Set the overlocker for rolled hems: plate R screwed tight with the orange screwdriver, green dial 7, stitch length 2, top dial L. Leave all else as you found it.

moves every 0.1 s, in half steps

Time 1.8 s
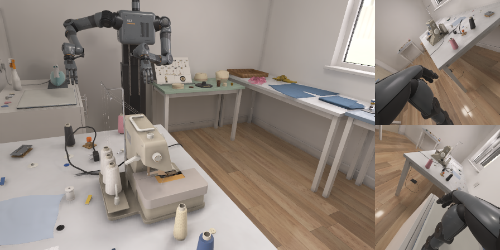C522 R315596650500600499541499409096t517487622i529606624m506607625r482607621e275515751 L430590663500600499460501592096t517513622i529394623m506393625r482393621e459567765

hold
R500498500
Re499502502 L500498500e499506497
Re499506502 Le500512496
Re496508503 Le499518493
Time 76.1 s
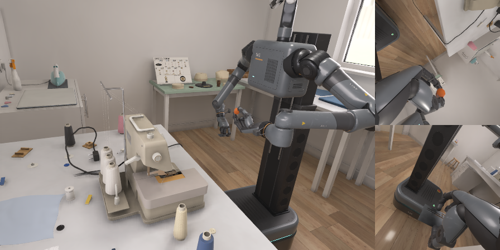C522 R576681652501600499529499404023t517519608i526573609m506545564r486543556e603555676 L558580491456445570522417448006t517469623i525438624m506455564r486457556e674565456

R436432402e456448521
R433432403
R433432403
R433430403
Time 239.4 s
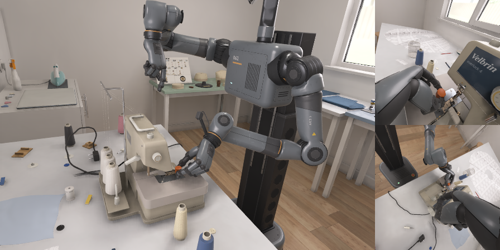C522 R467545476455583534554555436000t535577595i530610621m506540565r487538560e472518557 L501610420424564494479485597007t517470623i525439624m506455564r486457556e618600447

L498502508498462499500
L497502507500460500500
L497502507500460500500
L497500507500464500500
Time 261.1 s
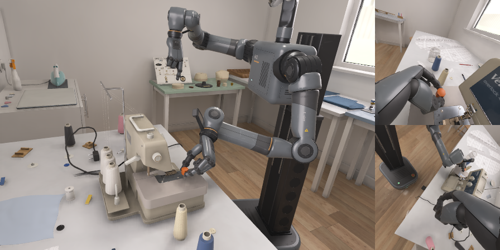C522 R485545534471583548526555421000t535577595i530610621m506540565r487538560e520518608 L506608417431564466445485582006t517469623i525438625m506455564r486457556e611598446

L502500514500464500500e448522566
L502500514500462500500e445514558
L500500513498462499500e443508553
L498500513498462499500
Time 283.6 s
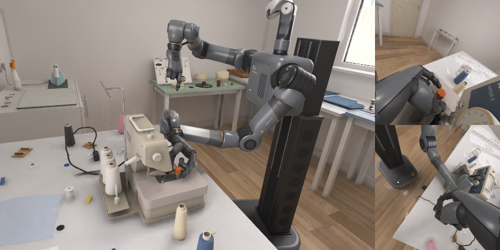C522 R485558534471583548526555421000t535577595i530610621m506540565r487538560e520530608 L499611422472550418404482521019t516478623i526429625m506456571r487460564e570606480

L501500498m500501504
hold
L504500497r500500501
Lm500500501
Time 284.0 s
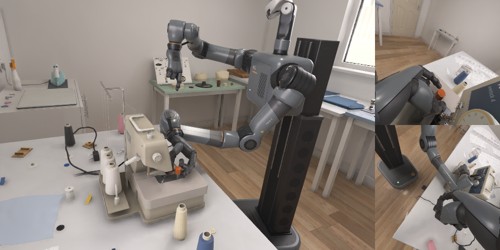C522 R485558535471583548526555421000t535577595i530610621m506540565r487538560e520530608 L499611421472550418404482521019t516478623i526430625m506457574r487460566e570606480

L503498499
hold
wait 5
Lt500495500i499506500
hold
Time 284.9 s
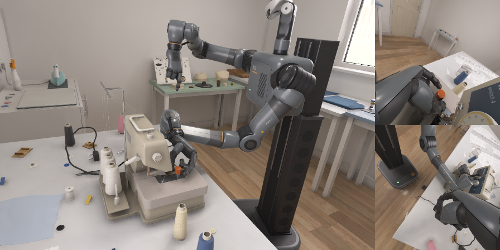C522 R485558535471583548526555421000t535577595i530610621m506540565r487538560e520530608 L500611421472550418404482521015t517476624i525432625m506457575r487460567e570606480

Lt500495500i499506500
Lt500496500i499506500
Lt500496500i499506500
Lt500496500i499507500
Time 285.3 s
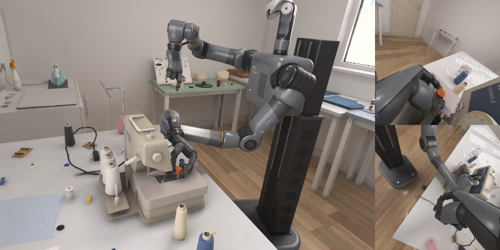C522 R485558535471583548526555421000t535577595i530610621m506540565r487538560e520530608 L500611421472550418404482521008t516472624i525438626m506457575r487460567e570606480

Lt501495499i500506498m500500499
Lt502486496i499514494m500500497r500500497
Lt503478492i498521490
Lt503477492i498521490m500500497r500500497
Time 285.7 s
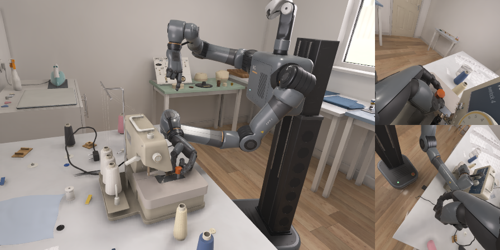C522 R485558534471583548526555421000t535577595i530610621m506540565r487538560e520530608 L499611421472550418404482521006t515471623i525441625m506456573r487460564e570606480

L500500500t504476492i498522490m500500497r500500497
Lm500500497r500500497
Lm500500497r500500497
Lt506476492m500500497r500500497
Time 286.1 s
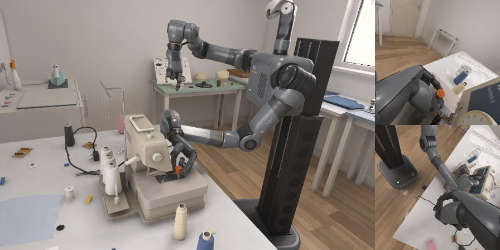C522 R485558535471583548526555421000t535577595i530610621m506540565r487538560e520530608 L499611421472550418404481521006t514471623i525441625m506456569r487460561e570606480

hold
Lm500500497r500499497
hold
hold
Lm500499498r500499499
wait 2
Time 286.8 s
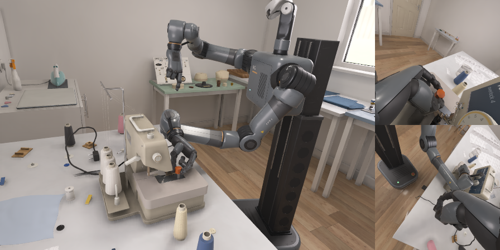C522 R485558535471583548526555421000t535577595i530610621m506540565r487538560e520530608 L499611421472550418404481521006t515471623i525441625m506455564r487458557e570606480

hold
L499502497
hold
L499502497
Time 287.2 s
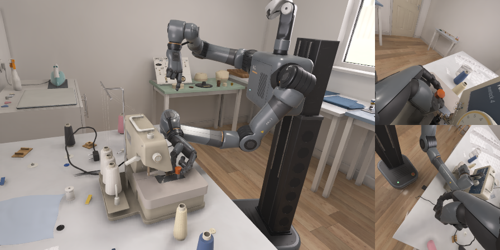C522 R485558535471583548526555421000t535577595i530610621m506540565r487538560e520530608 L499611421472550418404481521006t515471623i525441625m506455564r487458557e570606480

L499502497
L500502496
L499502497
Lt507476492r500499500
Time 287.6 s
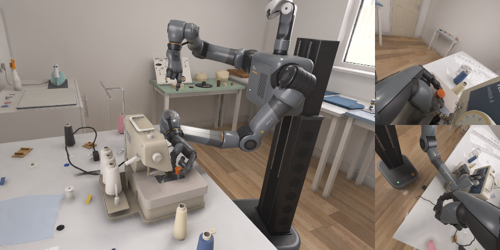C522 R485558535471583548526555421000t535577595i530610621m506540565r487538560e520530608 L499611421472550418404481521006t515471623i525441625m506455564r487458557e570606479

L500502500
hold
L500500500
L500500500
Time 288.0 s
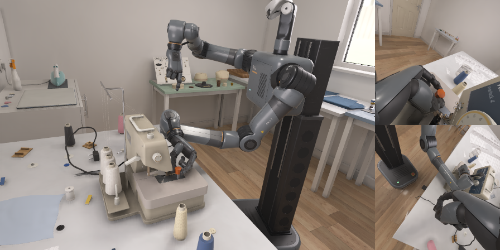C522 R485558535471583548526555421000t535577595i530610621m506540565r487538560e520530608 L499611421472550418404482521006t516471623i525441625m506455564r486457557e570606480

hold
hold
L500498500e498502490
L500494500e498502486
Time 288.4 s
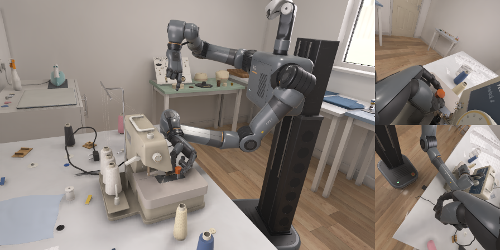C522 R485558535471583548526555421000t535577595i530610621m506540565r487538560e520530608 L499611421472550418404482521006t516471623i525441625m506455564r486457557e570606479

L501492498e498500490
L500492500e499500493
L501494498502508501500e513508486
L503498495501518503500e529516476
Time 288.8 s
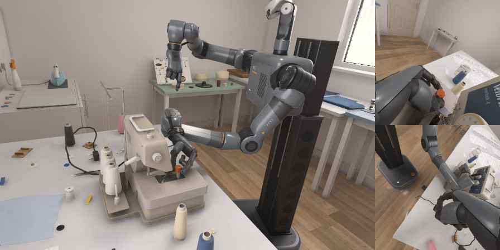C522 R485558535471583548526555421000t535577595i530610621m506540565r487538560e520530608 L499610421469550419405481525006t516471623i525441625m506455564r486457557e571607476

L504500491499526502500e542522469
L505500489500528500500e546520473
L503500488500532500500e550520480
L503500490500536500500e553518481
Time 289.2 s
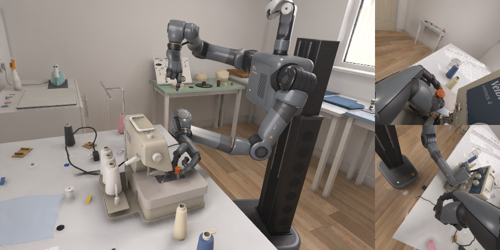C522 R485558534471583548526555421000t535577595i530610621m506540565r487538560e520530608 L499610419452550428413481545006t516471623i525441625m506455564r486457557e580611471

L503500488500538500500e560518471
L504498487500540500500e562514463
L503500484500542500500e567510463
L502502486500544500500e569508471
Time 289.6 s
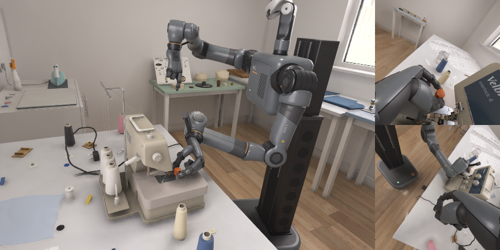C522 R485558534471583548526555421000t535577595i530610621m506540565r487538560e520530608 L499610416432550446431481569006t516471623i525441625m506455564r486457557e594614464

L502500483500546500500e571506481
L502498483500548500500
L502498481500548500500
L502500481500548500500
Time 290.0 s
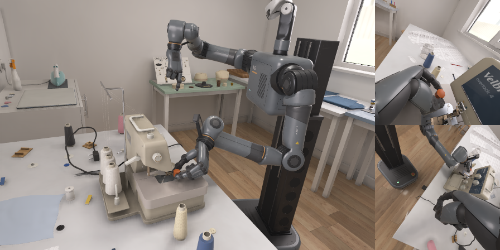C522 R485558535471583548526555421000t535577595i530610621m506540565r487538560e520530608 L499610414418550473459481589006t516471623i525441625m506455564r486457557e608614459

L501500480501548503500t507475491e567484453
L500500482501548503500e564478446
L500500482500546500500e556472445
L500500482500546500500
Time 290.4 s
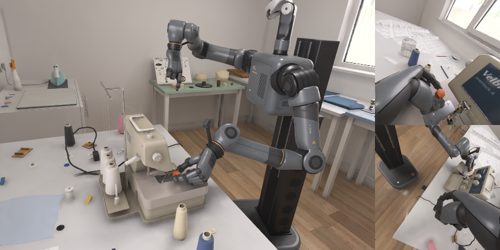C522 R485558534471583548526555421000t535577595i530610621m506540565r487538560e520530608 L498610411413550503493481598006t516471623i525441625m506455564r486457557e622610448

L497500483500544500500
L497500483500542500500
L497498483500538500500
L498498486500536500500
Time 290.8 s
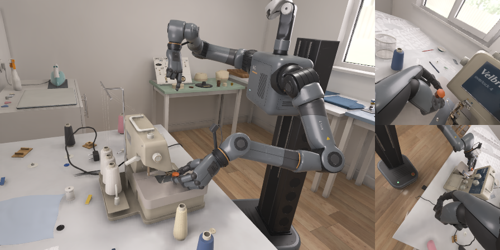C522 R485558534471583548526555421000t535577595i530610621m506540565r487538560e520530608 L498610409417549526519481596006t516471623i525441625m506455564r486457557e629602436

L497500488501532498500e521442433
L497500488501530498500
L499500488500526500500
L499498493500522500500
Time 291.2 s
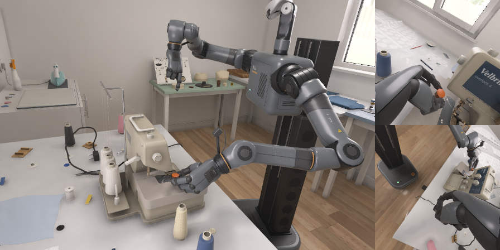C522 R485558534471583548526555421000t535577595i530610621m506540565r487538560e520530608 L497610407425550544540481590006t516471623i525441625m506455564r486457557e633590423

L500500496500512500500
L499500497500504500500
hold
hold
hold
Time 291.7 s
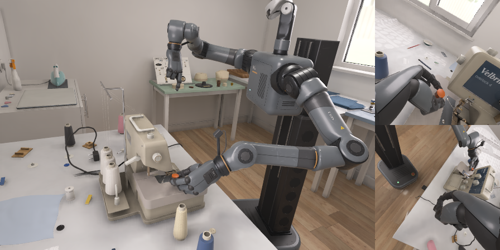C522 R485558535471583548526555421000t535577595i530610621m506540565r487538560e520530608 L497610407428550548545481587006t516471623i525441625m506455564r486457557e633586419

L488500507500494496500
L473500514499488493500
L467502517498484495500
L470504517499484497500
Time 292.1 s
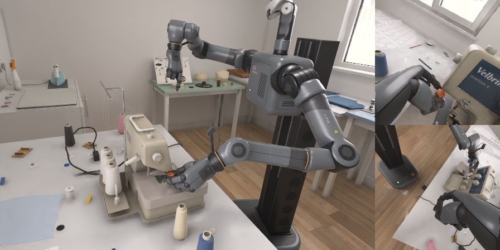C522 R485558534471583548526555421000t535577595i530610621m506540565r487538560e520530608 L493610409426552543538480590006t516471623i525441625m506455564r486457557e627591422

L472502517500490500500
L474502516
L480502513
L488502507
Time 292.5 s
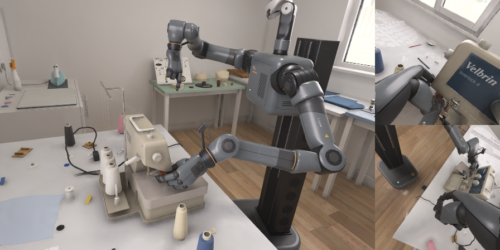C522 R485558534471583548526555421000t535577595i530610621m506540565r487538560e520530608 L487611412425553539534480592006t516471623i525441625m506455564r486457557e621596425

L494506504
L499508502
L501510503
hold
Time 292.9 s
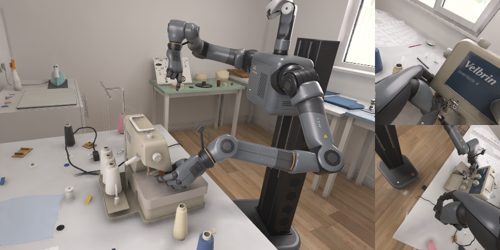C522 R485558534471583548526555421000t535577595i530610621m506540565r487538560e520530608 L487611412424552539534481592006t516470623i525440625m506455564r486457557e620597425

L498508504
hold
hold
hold
Le499508506
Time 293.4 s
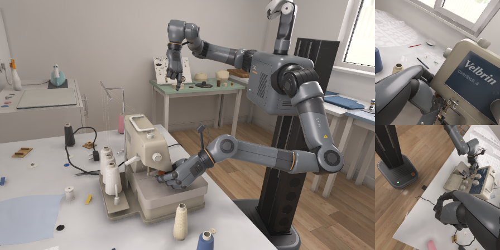C522 R485558534471583548526555421000t535577595i530610621m506540565r487538560e520530608 L487611412424552539534481592006t516470623i525440625m506455564r486457557e620597425

Le493526528
Le485540548
Le483544558
L499508502501500498500e479542561
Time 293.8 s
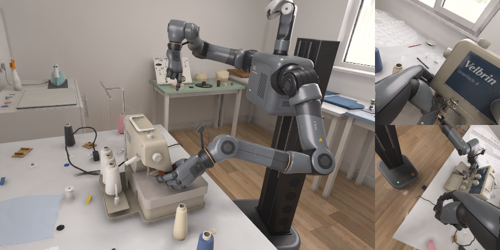C522 R485558534471583548526555421000t535577595i530610621m506540565r487538560e520530608 L487611412424552539534481592006t517470623i525440625m506455564r486457557e618603433

Le476538564
L501508503e482528551
L505504504e493514528
L504504502501508498500
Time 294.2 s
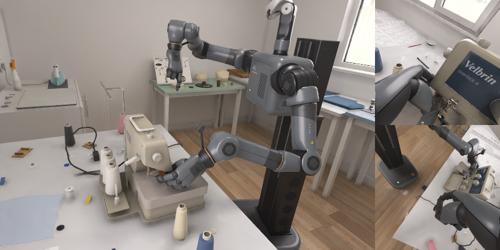C522 R485558535471583548526555421000t535577595i530610621m506540565r487538560e520530608 L487611412424552539534480592006t517470623i525440625m506455564r486457557e615609443

L501504498501524498500
L497504496501534498500
L497504496500538500500
L497504496500538500500
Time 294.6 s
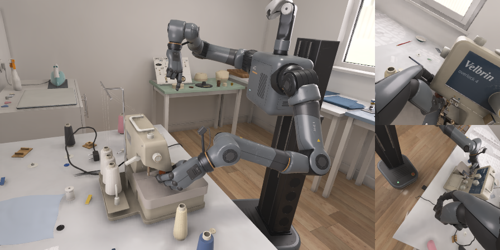C522 R485558535471583548526555421000t535577595i530610621m506540565r487538560e520530608 L487611413435552555553480582006t517470623i525440625m506455564r486457557e617603432

L498504495501538498500
L496504494501538498500
L495504496500538500500
L495504496500538500500
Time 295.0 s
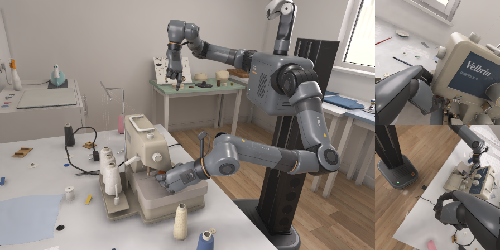C522 R485558535471583548526555421000t535577595i530610621m506540565r487538560e520530608 L487611412452552570573480565006t517470623i525440625m506455564r486457557e614594421

L495504497501538498500
L496500498500530500500
L501494498500516500500
L503492499500496500500
